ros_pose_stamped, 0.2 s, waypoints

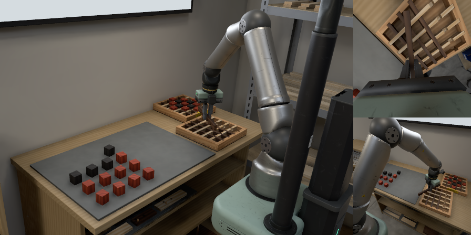R 488 -235 917, 0 0 -100, -55 -83 0, 11. Camera -338 930 1530, 60 -69 -40, -74 -67 6
pose: {position: {x: 0.4878, y: -0.2352, z: 0.9175}, orientation: {x: 0.957, y: -0.289, z: -0.002, w: 0.001}}
gripper: {position: 0.0109}

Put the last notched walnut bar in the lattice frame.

pose: {position: {x: 0.4926, y: -0.2757, z: 0.9145}, orientation: {x: 0.978, y: -0.208, z: 0.002, w: 0.000}}
gripper: {position: 0.0000}
